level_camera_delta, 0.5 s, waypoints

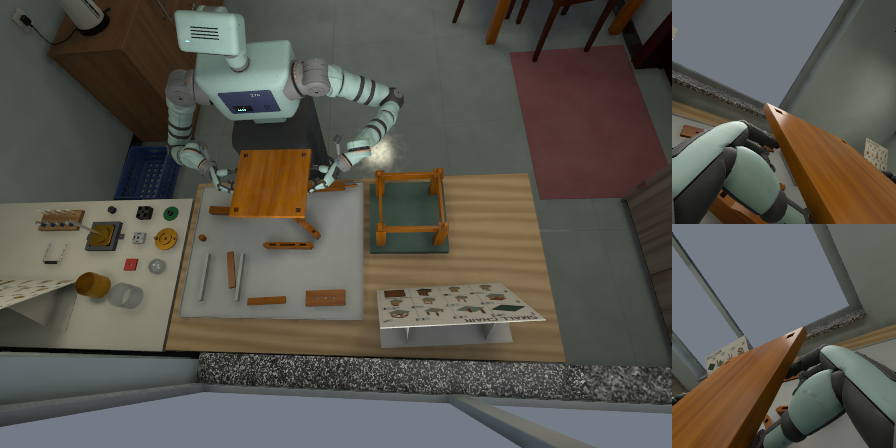R -454 995 573, 98 21 -3, -3 0 -100, 56, tips 12 -10 103, 13 79 106, 5 37 62. L -217 996 566, -98 20 3, 3 0 100, 56, tips 14 5 103, 13 -90 103, 5 -37 63. Base. Camera 2007, -11 92 37, 99 12 0

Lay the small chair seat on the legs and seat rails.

R500448502499500499501t501501500i501500500m500500500 L500449502499500500501t502500500i502496498m500500500
